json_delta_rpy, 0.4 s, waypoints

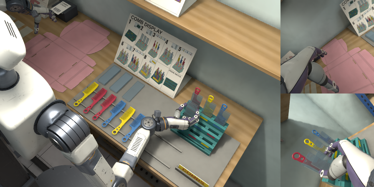R 598 -405 158, 100 0 -1, 0 -100 -2, 47, tips 15 12 125, 24 74 125, 7 74 125, -10 43 56, -22 42 51. L 468 391 294, 0 0 -100, -100 0 0, 96, tips 15 12 123, 21 -106 124, 4 -106 125, -13 -107 122, -28 -104 102. Camera -146 -618 1272, 48 33 -81, 61 -79 4

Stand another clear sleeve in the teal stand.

{"right": {"position": {"x": -0.1, "y": 2.9, "z": -9.8}, "rotation": {"roll": -1.4, "pitch": 0.0, "yaw": 0.0}, "grip": 0.33, "thumb": {"thumb_x": 0.2, "thumb_y": 14.4, "thumb_z": -1.3}, "index": {"index_x": -1.2, "index_y": -6.8, "index_z": -1.1}, "middle": {"middle_x": -0.2, "middle_y": -6.8, "middle_z": -1.8}, "ring": {"ring_x": -0.1, "ring_y": 0.2, "ring_z": -0.1}, "little": {"little_x": 0.4, "little_y": 0.0, "little_z": -0.1}}, "left": {"position": {"x": 0.1, "y": -0.1, "z": 0.0}}}
